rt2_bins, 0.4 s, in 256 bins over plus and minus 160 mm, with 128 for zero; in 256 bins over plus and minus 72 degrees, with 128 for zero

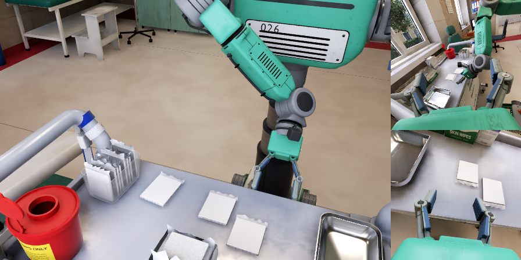R 539 67 899, 78 1 -63, 2 -100 0, 76. L 391 271 1157, 45 -89 -7, -89 -44 -7, 116. Base. Camera 1132 122 1443, -77 -32 -55, -39 92 0

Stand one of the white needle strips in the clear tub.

0 130 73 128 128 129 128 88 128 128 128 128 128 128 0 128 128 128
